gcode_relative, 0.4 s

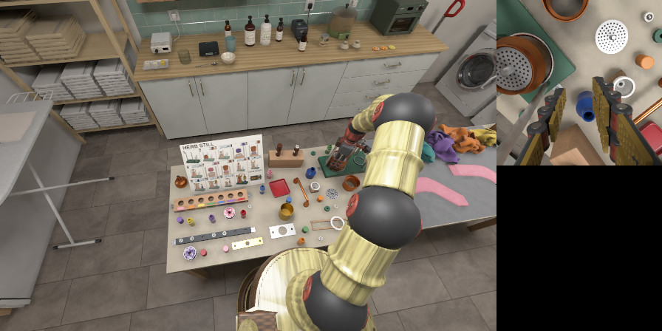R 629 -289 985, 0 0 -100, -87 49 0, 34. Base. Camera 50 185 1895, 53 -2 -85, -3 -100 0

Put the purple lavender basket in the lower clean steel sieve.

G91 G1 X-52.5 Y77.3 Z-8.4 A-0.5 B-0.2 C-2.1 S72.8
